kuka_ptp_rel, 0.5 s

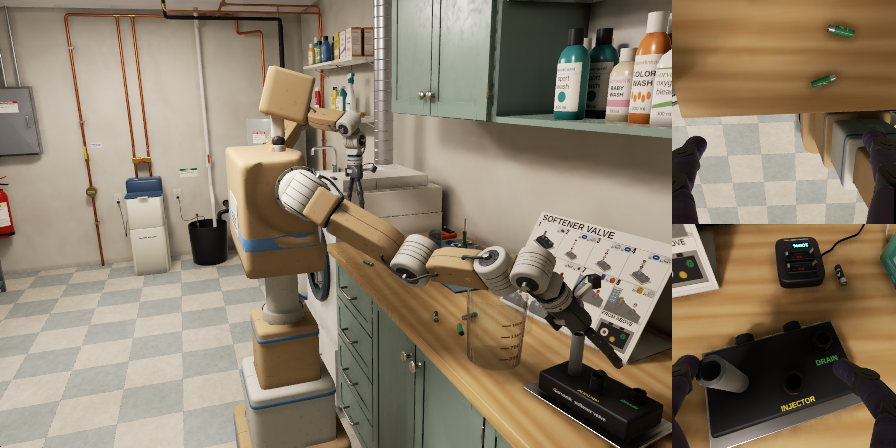R joints 55 29 61 56 -4 -84 36, 497 -696 142, 66 -7 -75, -13 -99 -2, 110, tips 0 -77 142, 0 49 147. L joints 139 45 -133 108 -76 29 -126, 365 372 226, 0 0 -100, 0 -100 0, 126, tips 0 75 146, 0 -74 147. Torso joints 569. Base. Camera -235 -1398 642, 27 93 -26, 96 -29 -2

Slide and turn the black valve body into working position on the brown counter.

R: PTP_REL {A1 -0.05, A2 0.88, A3 0.47, A4 -2.44, A5 -0.15, A6 1.69, A7 -0.49}
R: GRIP(80.4)
R: SET_thumb({thumb_x 0.0, thumb_y 3.6, thumb_z 0.3})
R: SET_index({index_x 0.0, index_y -14.1, index_z 0.8})
L: PTP_REL {A1 -0.12, A2 -0.07, A3 -0.06, A4 -0.23, A5 0.05, A6 0.01, A7 -0.15}
SET_base({forward -0.1, left 0.1, turn_left -0.05})
